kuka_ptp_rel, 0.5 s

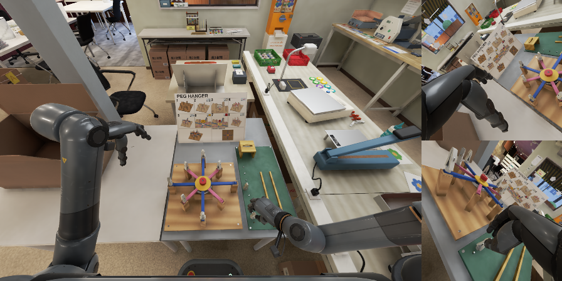R joints 50 77 -123 118 -58 -40 131, 332 -182 73, 15 9 -98, 85 49 18, 14, tips 17 31 124, 25 62 125, 6 62 124, -13 40 67. L joints 6 19 4 140 30 -107 2, 459 253 342, -1 1 -100, -94 34 1, 96, tips 17 13 122, 29 -106 123, 6 -107 125, -18 -107 121. Torso joints 747. Base. Head 0 49. Camera 128 0 756, 66 0 -75, 0 -100 0

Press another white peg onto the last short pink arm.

R: PTP_REL {A1 -1.46, A2 -2.05, A3 0.78, A4 -2.75, A5 -0.80, A6 -0.22, A7 1.32}
R: GRIP(3.1)
R: SET_thumb({thumb_x -0.3, thumb_y 5.9, thumb_z 0.1})
R: SET_index({index_x 0.3, index_y -5.0, index_z 0.2})
R: SET_middle({middle_x 0.0, middle_y -5.2, middle_z -0.1})
